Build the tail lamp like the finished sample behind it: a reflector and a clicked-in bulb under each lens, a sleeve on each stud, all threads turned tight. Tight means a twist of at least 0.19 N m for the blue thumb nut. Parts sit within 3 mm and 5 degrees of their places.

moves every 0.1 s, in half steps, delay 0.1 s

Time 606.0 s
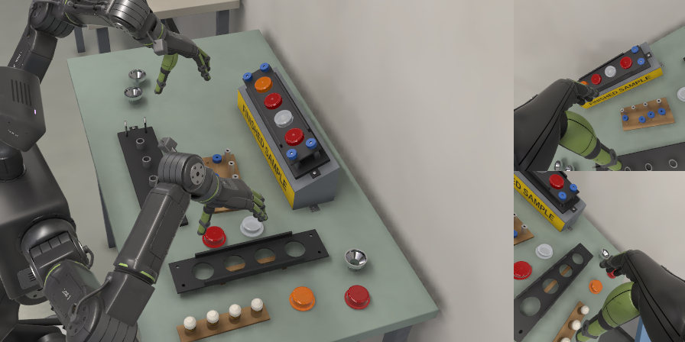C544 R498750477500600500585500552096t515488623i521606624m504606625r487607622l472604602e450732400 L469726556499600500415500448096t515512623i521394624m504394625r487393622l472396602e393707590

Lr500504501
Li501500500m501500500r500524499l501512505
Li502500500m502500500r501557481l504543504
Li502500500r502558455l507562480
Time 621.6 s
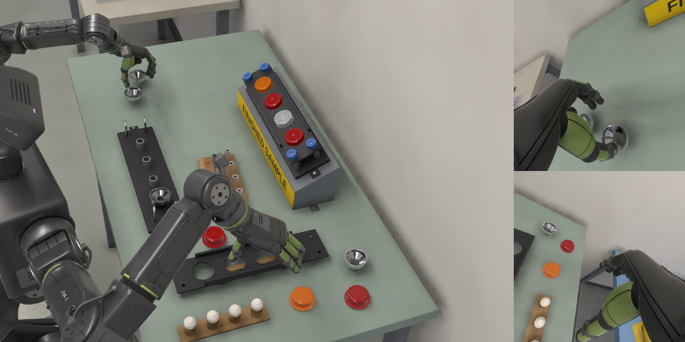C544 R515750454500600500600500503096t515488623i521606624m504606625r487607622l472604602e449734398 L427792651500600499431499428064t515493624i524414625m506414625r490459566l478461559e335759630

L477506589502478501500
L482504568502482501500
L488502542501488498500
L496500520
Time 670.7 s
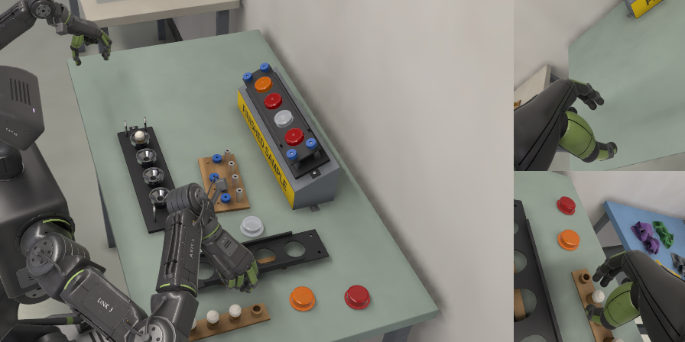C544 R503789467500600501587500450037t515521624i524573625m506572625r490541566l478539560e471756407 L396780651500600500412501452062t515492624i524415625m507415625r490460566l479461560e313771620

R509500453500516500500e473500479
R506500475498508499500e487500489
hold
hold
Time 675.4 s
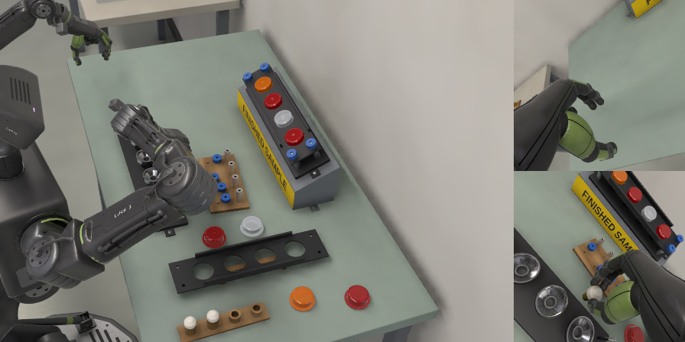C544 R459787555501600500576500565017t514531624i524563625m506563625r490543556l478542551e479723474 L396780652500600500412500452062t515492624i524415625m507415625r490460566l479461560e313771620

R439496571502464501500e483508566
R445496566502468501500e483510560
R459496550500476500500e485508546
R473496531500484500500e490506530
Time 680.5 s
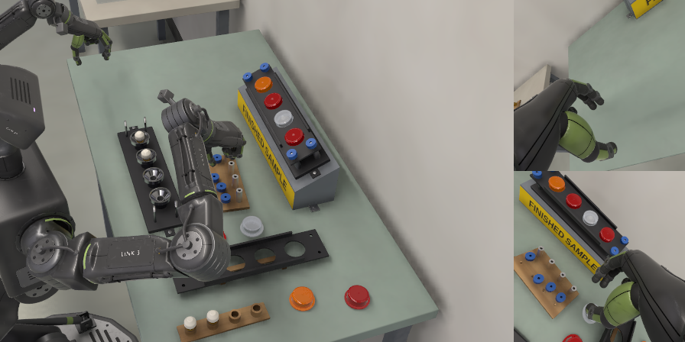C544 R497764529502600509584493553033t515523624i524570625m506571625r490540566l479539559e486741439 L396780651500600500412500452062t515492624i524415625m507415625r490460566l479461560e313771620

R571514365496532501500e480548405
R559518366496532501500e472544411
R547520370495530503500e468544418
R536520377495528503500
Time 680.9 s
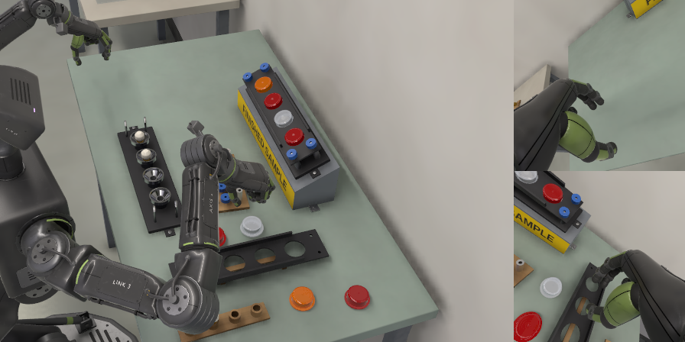C544 R510768500503600506595496532033t515523624i524570625m506571625r490540566l479539559e480752420 L396780651500600500412500452062t515492624i524415625m507415625r490460566l479461560e313771620

R526520389495526503500
R516520400495522503500
R509518415495520503500
R506514430495516503500
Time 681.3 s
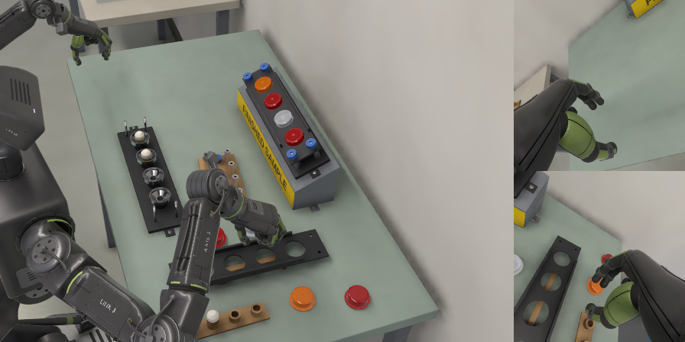C544 R514772478501600502599498515033t515523624i524570625m506571625r490540566l479539559e472758407 L396780651500600500412501452062t515492624i524415625m507415625r490460566l479461560e313771620

R502510448495512503500
R500506466497508501500
R501504485
R501500496
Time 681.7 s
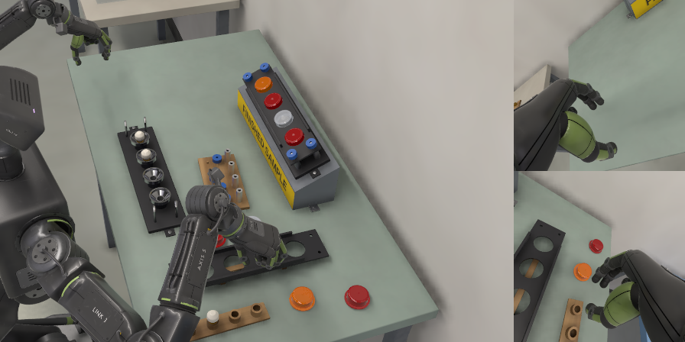C544 R514774470500600501600500509033t515523624i524570625m506571625r490540566l479539559e469761403 L396780651500600500412501452062t515492624i524415625m507415625r490460566l479461560e313771620

hold
hold
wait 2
R497502497500496500500t500498500i499503500m500502500
R492504493500490500500
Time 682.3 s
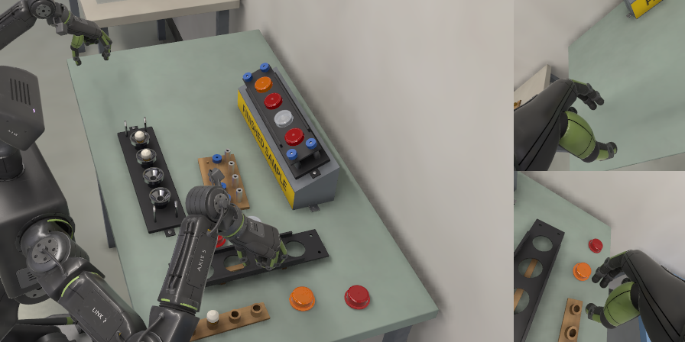C544 R514774470500600500600500510033t515523624i524570625m506571625r490540566l479539559e468761403 L396780651500600500412501452062t515492624i524415625m507415625r490460566l479461560e313771620

R483508488499482502500i500502500
R474510483499474502500
R469512479500468500500
R467514479500464500500
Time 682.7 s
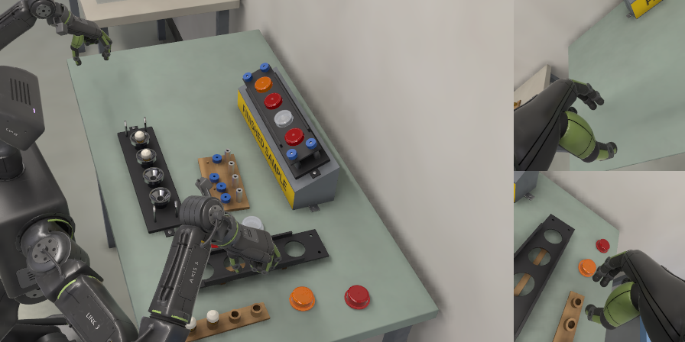C544 R510776467500600500597500525037t515521624i524573625m506573625r490540566l479539559e464763399 L396780651500600500412501452062t515492624i524415625m507415625r490460566l479461560e313771620

R465514478500464500500
R467514479500464500500
R467516479500464500500
R467516479501464503500
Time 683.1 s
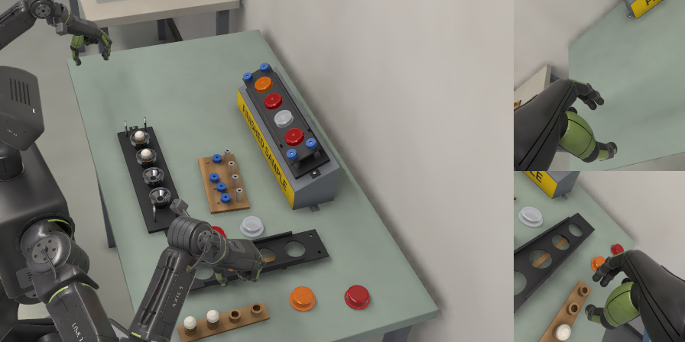C544 R501780462501600500585500553037t515521624i524573625m506573625r490540566l479539559e451769390 L396780651500600500412501452062t515492624i524415625m507415625r490460566l479461560e313771620

R467516479501464503500
R467514479500464500500
R466514481500464500500
R466514481499464502500
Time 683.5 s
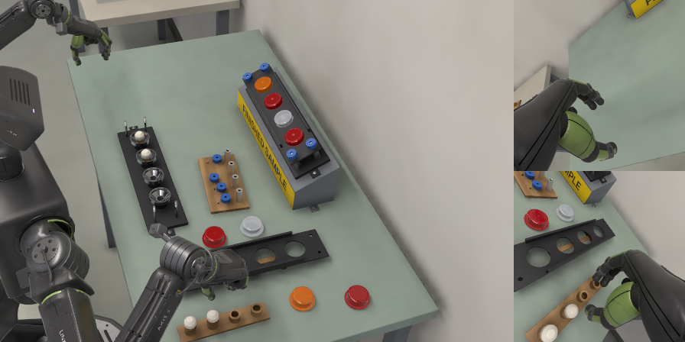C544 R494783458501600500570500572037t515521624i524573625m506573625r490540566l479539559e444773387 L396779651500600500412501452062t515492624i524415625m507415625r490460566l479461560e313771620

R467516479499464502500
R469516479500464500500
R469514479500464500500
R469514479499464502500
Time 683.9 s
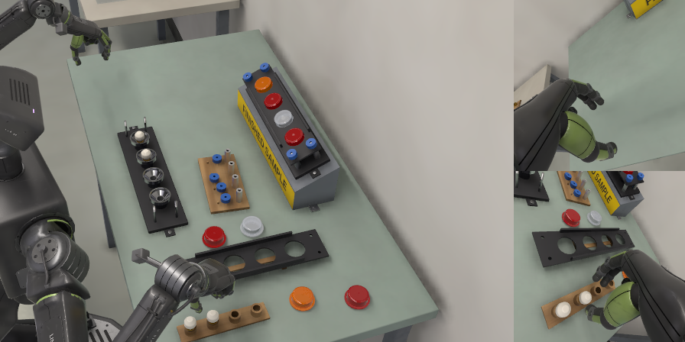C544 R487786454501600500548500588037t515521624i524573625m506573625r490540566l479539559e436776385 L396779651500600500412501452062t515492624i524415625m507415625r490460566l479461560e313771620

R470514482499468502500e482518498
R476512484500474500500
R485508489500482500500
R491504495499488502500
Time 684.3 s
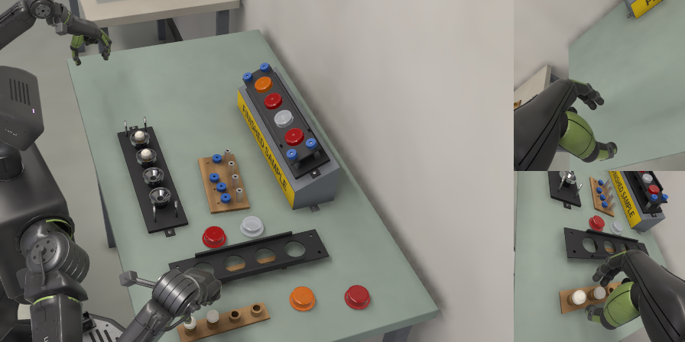C544 R481789450501600500528500596037t515521624i524573625m506573625r490540566l479539559e431780384 L396779651501600500412501452062t515492624i524415625m507415625r490460566l479461560e313771620

hold
R502500501
hold
hold
hold
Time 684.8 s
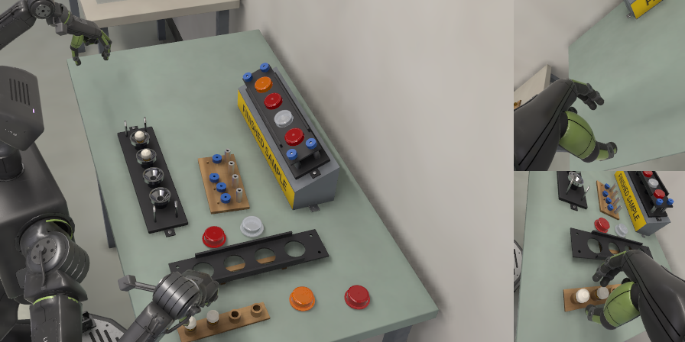C544 R480790449500600500524500597037t515521624i524573625m506573625r490540566l479539559e430780384 L396779651501600500412501452062t515492624i524415625m507415625r490460566l479461560e313771620

hold
hold
R503500503
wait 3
R501512503
R501526504
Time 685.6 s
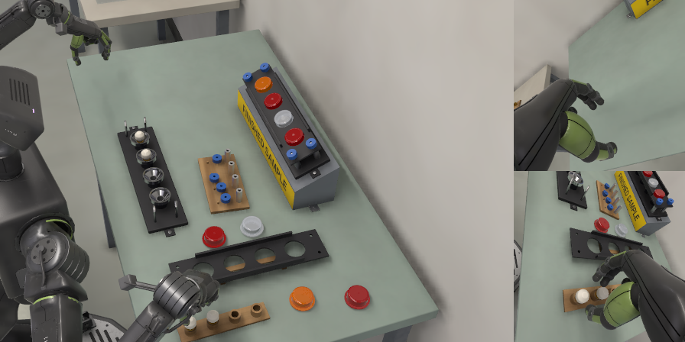C544 R480790450500600500524500597037t515521624i524573625m506573625r490540566l479539559e430780384 L396779651501600500412501452062t515492624i524415625m507415625r490460566l479461560e313771620

R501536504
R503540503
R504534501
R502526501t500506500i500495500m500495500
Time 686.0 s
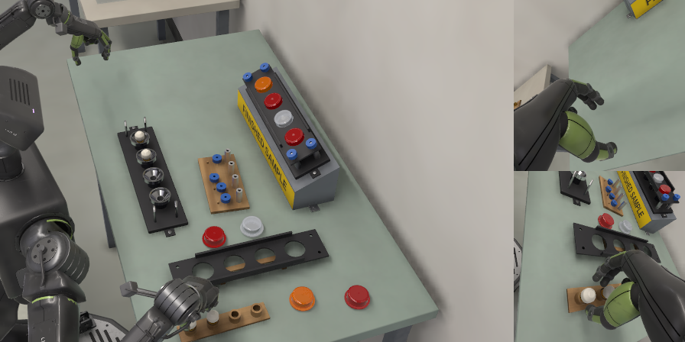C544 R480797450500600500524500597037t515521624i524573625m506573625r490540566l479539559e427781383 L396779651501600500412501452062t515492624i524415625m507415625r490460566l479461560e313771620

R500516500t500512500i500489500m500488500
R502506501i500489500m500488500
Rt501501500i500499500m500499500
Rt501506498i499498499m500499498r500500499l500500499
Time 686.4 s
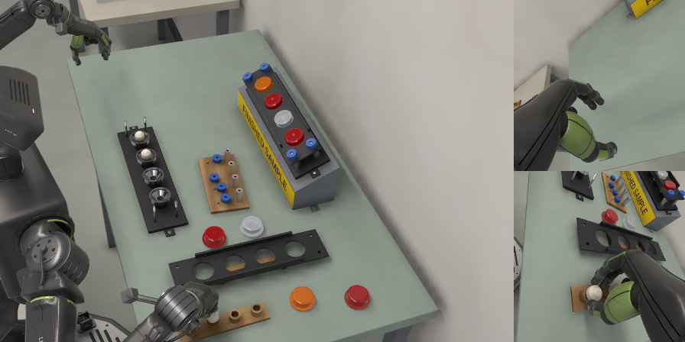C544 R480801450500600500524500597019t515530624i524564625m506563626r490540566l479539559e425781383 L396779651501600500412501452062t515492624i524415625m507415625r490460566l479461560e313771620

Rt501513496i499495498m500496497r500500497l500500497
Rt501515495i499492497m500493497
R501496503t501513496i499492498r500500497l501501497e504506501
R501478504t501513496m499493498r500500497e514504502
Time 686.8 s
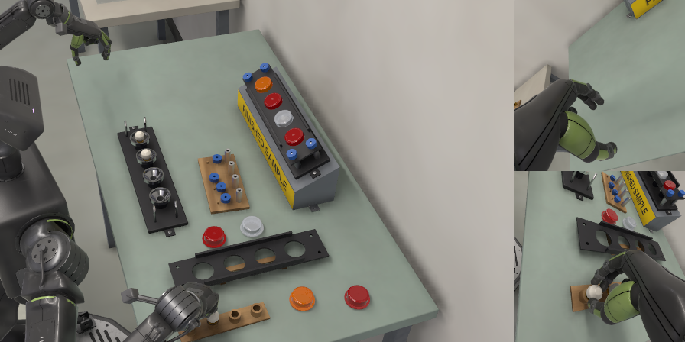C544 R480801450500600500524500597017t515532623i524564625m506563624r490540563l478539557e425781383 L396779651501600500412501452062t515492624i524415625m507415625r490460566l479461560e313771620

R503460511l501501498
R505454542r500500497l500500498
R509458576l500500498
R510470600r500501497l500500498
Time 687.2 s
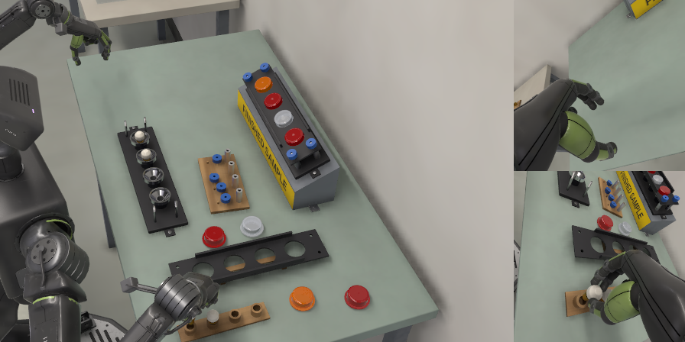C544 R480793456500600500524500597017t515532623i524564625m506563625r490540560l479540554e436777385 L396779651501600500412501452062t515492624i524415625m507415625r490460566l479461560e313771620

R509480608
R508484610r500501498l500501498
R509484608
R509484608
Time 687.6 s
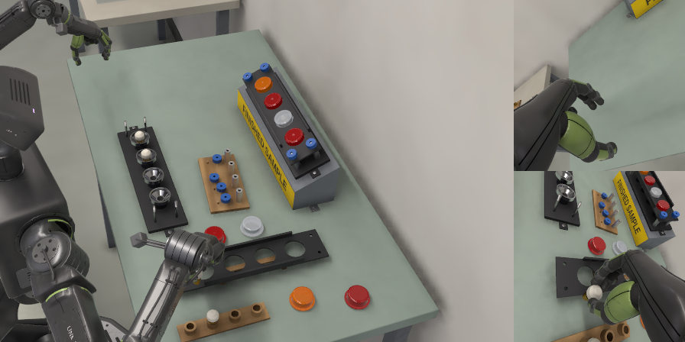C544 R482789477500600499524501597017t515532623i524564625m506563625r490541557l478541552e451770390 L396780651500600500412501452062t515492624i524415625m507415625r490460566l479461560e313771620

R509484608r500501499
R508484610e582454577
R506484609e573452585
R495484606e563456586
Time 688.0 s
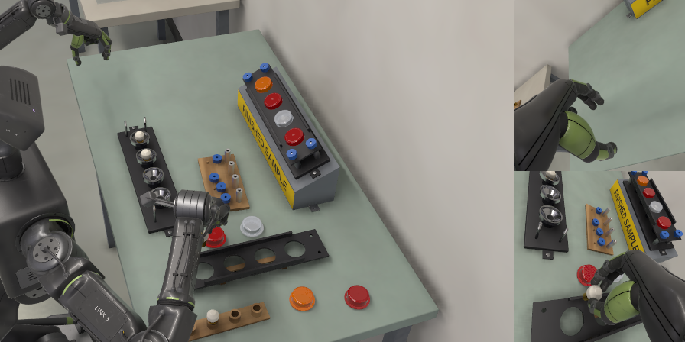C544 R484785500499600499524501597017t515532623i524564625m506563625r490542556l478542551e471760406 L396780651500600500412501452062t515492624i524415625m507415625r490460566l479461560e313771620

R477486602503500499500e553460589
R455488593e542462590
R437492585e532460588
R427496581e527462591
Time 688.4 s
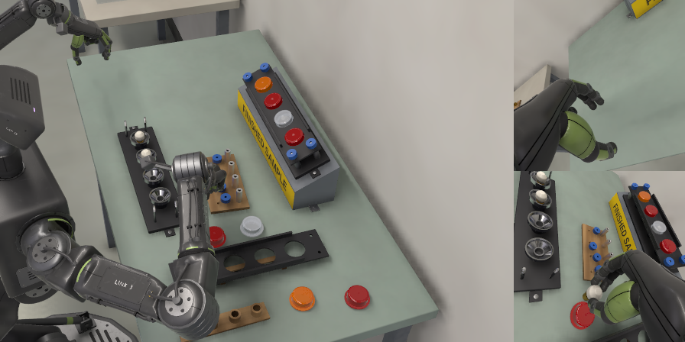C544 R479782523500600499524501597017t515532623i524564625m506563625r490542556l478542551e484751426 L396780651500600500412501452062t515492624i524415625m507415625r490460566l479461560e313771620

R428502580e521462597
R428508580502498501500e513464601
R428510578
R432510574
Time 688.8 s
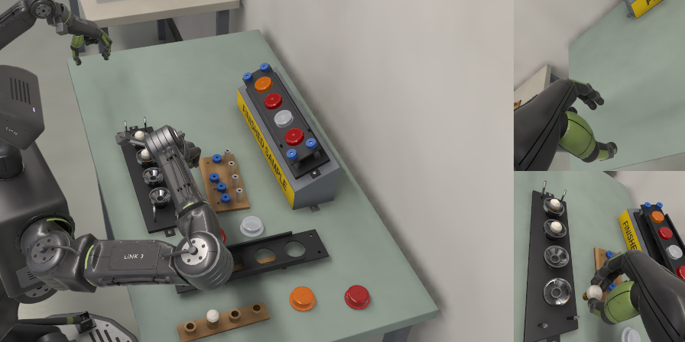C544 R461783543500600500523500597017t515532623i524564625m506563625r490542556l478542551e489741453 L396780652500600500412500452062t515492624i524415625m507415625r490460566l479461560e313771620

R438510568
R452508552
R469504532
R487502513
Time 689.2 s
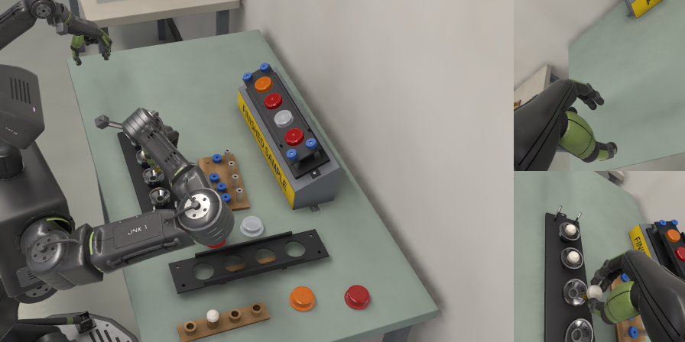C544 R450786556500600499523501597017t515532623i524564625m506563625r490542556l478542551e488738468 L396780652500600500412500452062t515492624i524415625m507415625r490460566l479461560e313771620

R497500501t500513496r499501500
hold
hold
hold
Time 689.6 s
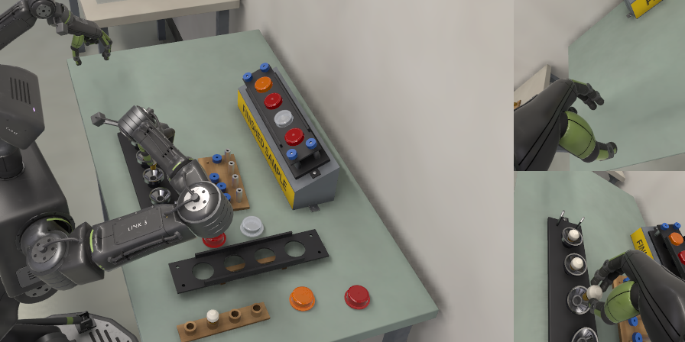C544 R448786558500600500523500597017t514532623i524564625m506563625r490543556l478542551e487738471 L396780651500600500412500452062t515492624i524415625m507415625r490460566l479461560e313771620

hold
R499496497
R499496496
hold
hold
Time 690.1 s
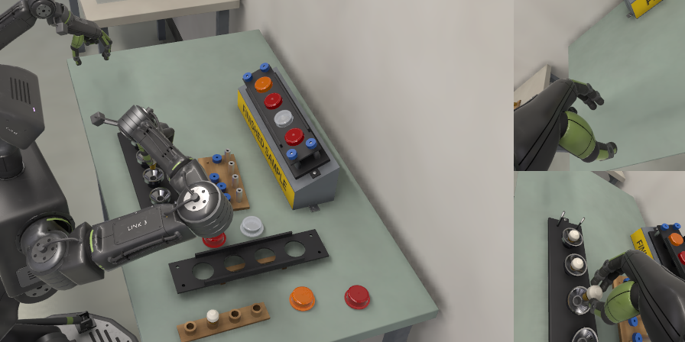C544 R448786558500600500523500597017t514532623i524564625m506563625r489543556l478542551e487738470 L396780651500600500412500452062t515492624i524415625m507415625r490460566l479461560e313771620

hold
R499516496502500501500
R500534494503500503500e505514497
R502542494
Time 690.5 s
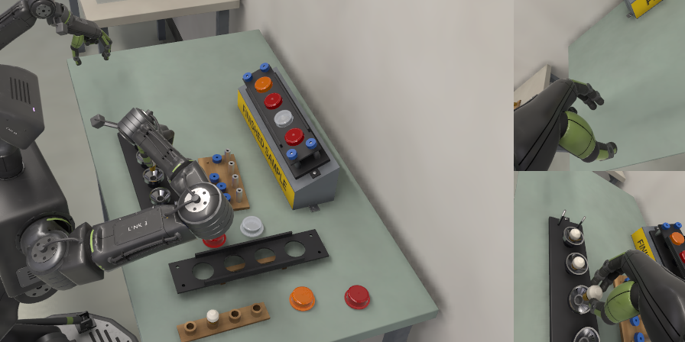C544 R448788558499600501523499597017t514532623i524564625m506563625r489543556l478542551e488738470 L396780652500600500412500452062t515492624i524415625m507415625r490460566l479461560e313771620

R501540496503500503500
R501536498
R499530497
R499516497
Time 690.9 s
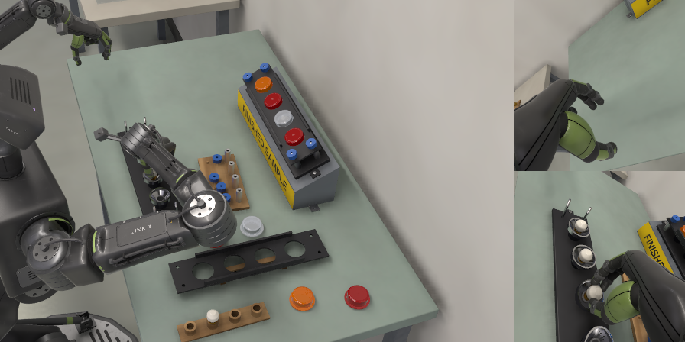C544 R448797557497600502523498597017t514532623i524564625m506563625r489543556l478542551e489743470 L396780651500600500412500452062t515492624i524415625m507415625r490460566l479461560e313771620

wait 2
R501500498t501510497i499494498m500495498
R501498498t500503499i500498499m500498499
R501496498t500499500i500501500m500501500
R501492496t500497500i500503500m500503500
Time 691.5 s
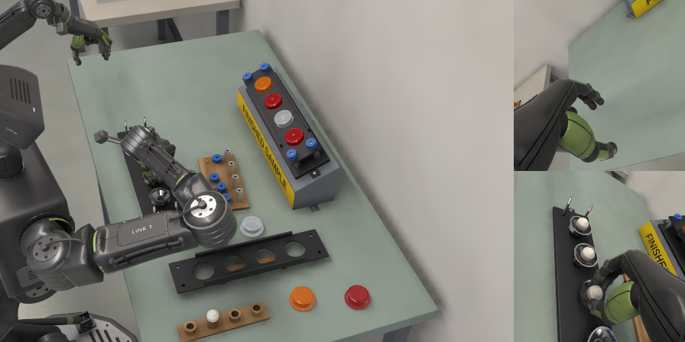C544 R448798557497600502523498597018t514530623i524564625m506563625r489543556l478542551e490744470 L396780651500600500412500452062t515492624i524415625m507415625r490460566l479461560e313771620

R501478496t500496500i500505500m500505500
R507464492t501498500i500502500m500503500r500499502l500499501
R529460469499504497500t501494500i500506500m500506500r500500503
R551466445499508497500t501494501r500499504l501498505
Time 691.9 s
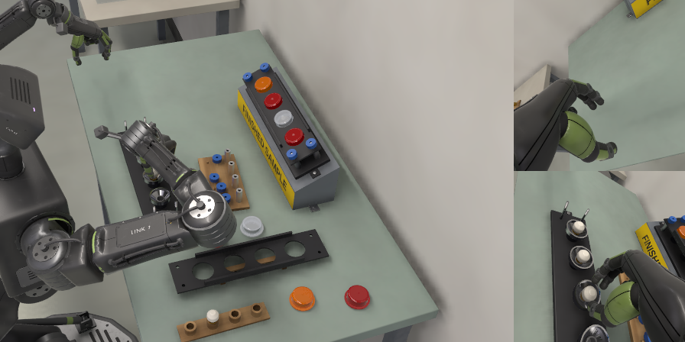C544 R449793556498600502523499597026t514527623i524568625m506568625r490542557l478541552e489742469 L396780652500600500412500452062t515492624i524415625m507415625r490460566l479461560e313771620

R568478427498510499500m501504501l501499504e499502407
R576490422496512499500r501497504l501498504e497510400
R576496422497514497500r501498504l501499503e492518403
R576496422497512497500r500499504e487524405
